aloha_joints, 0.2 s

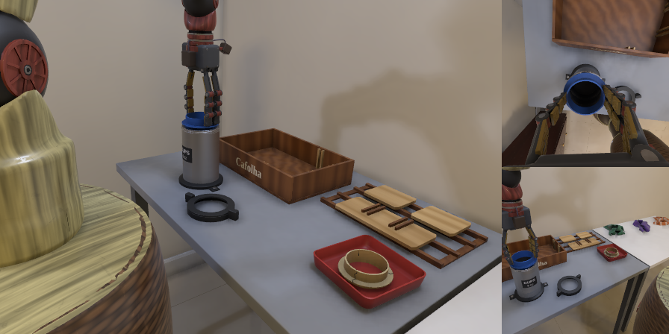R joints -24 22 28 79 0 50 -149, 610 254 189, 0 0 -100, -13 -99 0, 77. Torso joints 258. Camera -107 -434 448, 75 54 -38, 60 -80 4
[-0.411, 0.388, 0.497, 1.387, 0.003, 0.867, -2.602, 0.58, 0.258]

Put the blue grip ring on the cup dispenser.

[-0.412, 0.394, 0.500, 1.384, 0.003, 0.860, -2.601, 0.55, 0.258]
